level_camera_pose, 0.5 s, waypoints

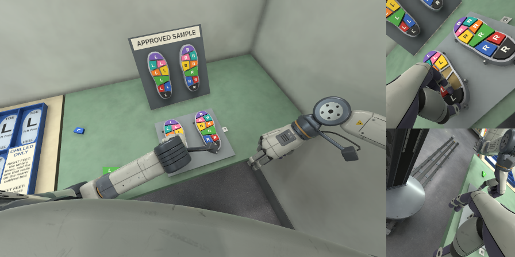R 239 519 209, -1 100 0, -94 -1 -33, 86, tips 15 -4 124, 24 98 126, 6 98 126, -10 40 66, -22 39 60. L -44 580 257, 2 100 -9, 13 -9 -99, 11, tips 15 -28 124, 15 -63 124, 7 -45 63, -10 -43 56, -22 -42 51. Base. Head 10 57. Camera 625, 0 84 54, 100 0 0
R560630302499600500406499467086t500500500i500500500m500500500r500500500l500500500 L489645314502600491513491401011t500500500i500500500m500500500r500500500l500500500 B500500500 E500500

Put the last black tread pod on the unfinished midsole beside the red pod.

R560630302499600500406499467087m500501500 L489645314502600491513491401016t500503500i500495500
